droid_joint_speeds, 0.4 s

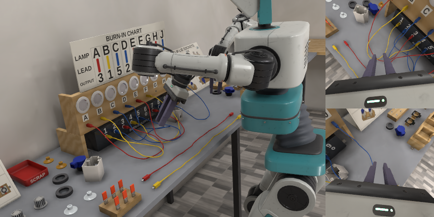R joints 105 49 -114 139 70 -103 -24, 363 -298 905, 28 -48 -83, -91 -40 -7, 26. L joints 103 26 -107 123 -112 92 -34, 445 133 913, 46 24 -86, 70 -69 18, 26. Torso joints 330. Base. Camera -138 1121 1393, 47 -81 -35, -88 -46 -11

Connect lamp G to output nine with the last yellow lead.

[-0.04, -0.37, -0.15, 0.01, 0.43, 0.02, 0.96, 0.80, -0.04, 0.45, -0.22, 0.28, -0.01, 0.18, 0.32, 0.80, 0.005, 0.000, 0.000, 0.000]
